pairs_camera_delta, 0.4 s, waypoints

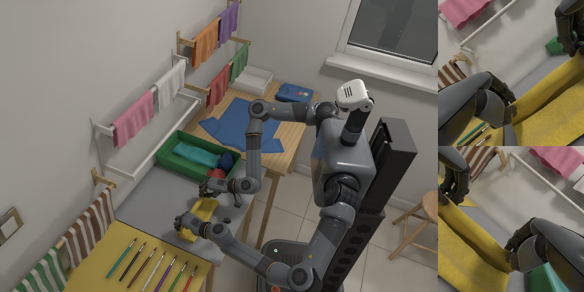R -65 220 1629, -53 52 68, -81 -56 -20, 0, tips 17 45 121, 25 60 125, 6 57 125, -13 51 121. L -147 331 1512, -47 43 77, 70 71 3, 0, tips 18 -45 120, 25 -62 125, 6 -59 124, -13 -55 121. Base. Camera 1346, 7 -73 -68

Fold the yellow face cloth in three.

R: position x=+17 y=+16 z=+4 rotation rx=+1.8 ry=-3.9 rz=+4.3 thumb thumb_x=+3 thumb_y=+23 thumb_z=-12 index index_x=-2 index_y=-21 index_z=-9 middle middle_x=+0 middle_y=-10 middle_z=-4 ring ring_x=+0 ring_y=+0 ring_z=+0 | L: position x=+14 y=+15 z=+3 rotation rx=+3.4 ry=-3.7 rz=+3.7 thumb thumb_x=+2 thumb_y=-20 thumb_z=-11 index index_x=-2 index_y=+20 index_z=-8 middle middle_x=+0 middle_y=+9 middle_z=-4 ring ring_x=+0 ring_y=+0 ring_z=+0 | base forward=+0 left=+0 turn_left=+0.0
